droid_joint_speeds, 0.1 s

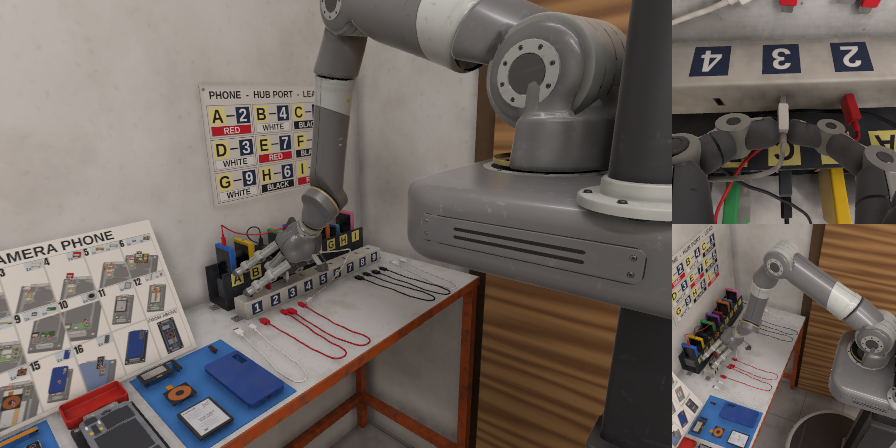R joints 10 62 -1 103 -14 -27 -67, 718 -89 849, 61 2 -79, 6 100 6, 2, tips 0 -15 157, 30 126 155, 0 10 159, -30 126 156. Torso joints 906. Base. Camera -108 535 1267, 68 -68 -27, -72 -70 -4

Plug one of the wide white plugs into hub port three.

[0.00, 0.00, 0.00, -0.01, 0.00, 0.01, 0.00, 1.00, 0.000, 0.000, 0.000, 0.000, 0.000, 0.000, 0.000, 0.000, 0.000, 0.000, 0.000, 0.000, 0.000, 0.000, 0.000, 0.00]
